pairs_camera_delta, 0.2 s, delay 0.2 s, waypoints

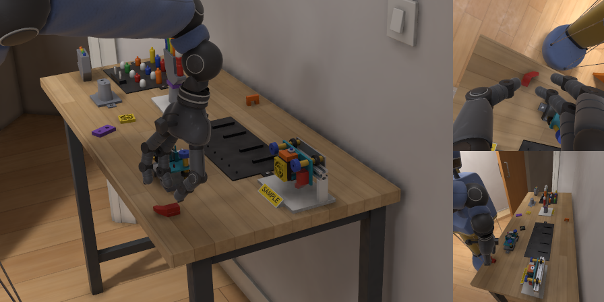R -109 69 1500, -24 90 37, -71 -42 57, 42, tips 0 -26 177, 15 52 178, -15 25 178. Base. Camera 759, -5 -90 -42

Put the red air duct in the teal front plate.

position x=+1 y=+11 z=+5 grip=+1 thumb thumb_x=+0 thumb_y=+0 thumb_z=+0 index index_x=+0 index_y=+1 index_z=+0 middle middle_x=+0 middle_y=+0 middle_z=+0 | base forward=+0 left=+1 turn_left=+0.0
